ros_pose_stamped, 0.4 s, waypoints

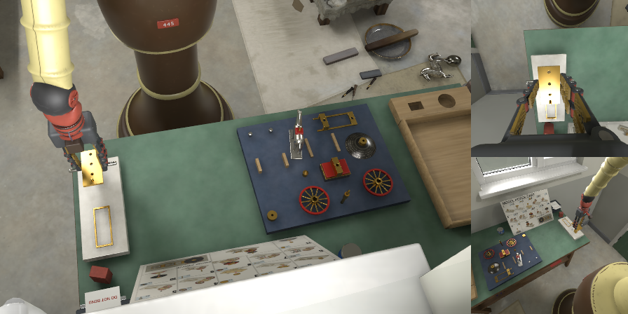R 558 -268 123, 0 1 -100, 4 100 1, 47. Camera 1151 -96 1126, -46 16 -88, 26 97 4
pose: {position: {x: 0.5582, y: -0.2678, z: 0.1225}, orientation: {x: -0.022, y: -1.000, z: -0.004, w: 0.002}}
gripper: {position: 0.0473}

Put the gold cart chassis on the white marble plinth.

pose: {position: {x: 0.5576, y: -0.2668, z: 0.1177}, orientation: {x: -0.018, y: -1.000, z: -0.005, w: -0.002}}
gripper: {position: 0.0347}
